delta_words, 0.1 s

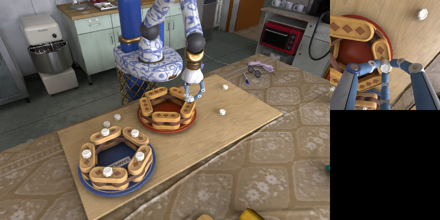R 114 560 802, 0 100 0, 49 0 -87, 27, tips 0 -21 147, 19 11 146, -19 11 146. Base. Camera 706, 0 62 78, 100 1 0

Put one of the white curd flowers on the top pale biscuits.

R left 10 down 17 near 1 cw 1 tipleft 1 close 15t500503499i497498499m503498499 B500500500
